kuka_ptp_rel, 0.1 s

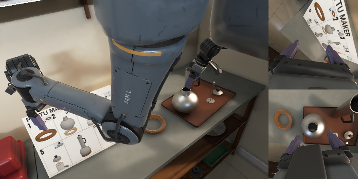R joints 7 29 -22 97 -60 -56 63, 451 -214 216, 29 13 -95, 40 -92 0, 94. L joints 17 0 42 95 -32 -109 -141, 448 470 322, 4 0 -100, 76 -65 3, 94. Torso joints 715. Base. Camera -102 341 712, 76 -30 -57, -44 -89 -12

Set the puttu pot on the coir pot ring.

R: PTP_REL {A1 0.04, A2 -0.03, A3 -0.39, A4 -0.50, A5 0.97, A6 0.19, A7 -0.71}
